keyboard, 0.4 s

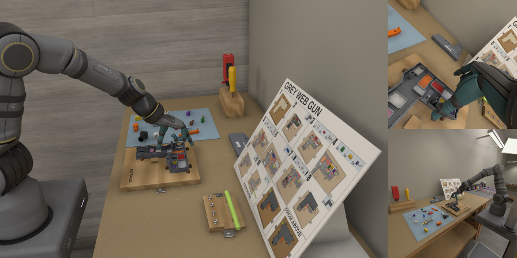R -83 461 891, -2 100 10, 99 1 11, 61, tips 13 -10 103, 13 89 104, 5 37 63. Base. Camera 535, -2 42 91, 100 6 0

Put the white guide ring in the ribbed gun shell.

> a41 r11 w43 k1 q21 l1 x21 thumb 0 15 1 index 0 -17 2
